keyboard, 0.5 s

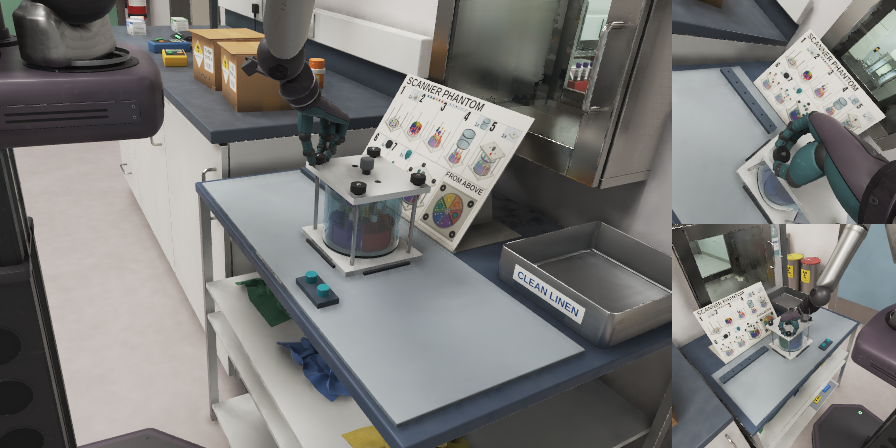R -13 360 1016, 2 100 5, 63 -5 78, 19, tips 13 29 124, 24 61 125, 7 64 125, -10 42 57, -22 42 52. Base. Camera 1317, 3 44 90, 100 -6 0

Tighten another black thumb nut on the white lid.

> w1 e9 x16 thumb 3 8 -4 index 0 -1 -1 middle -1 -4 -3 ring 0 1 -1
